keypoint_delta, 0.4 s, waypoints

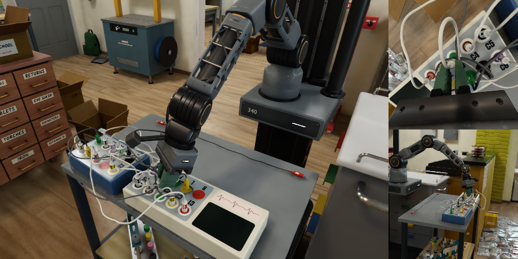R -64 428 461, -31 94 -15, -44 0 90, 11. Base. Camera 1372, 0 53 85, 100 -1 0

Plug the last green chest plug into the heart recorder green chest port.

R513518508476488492480488484 B500500500
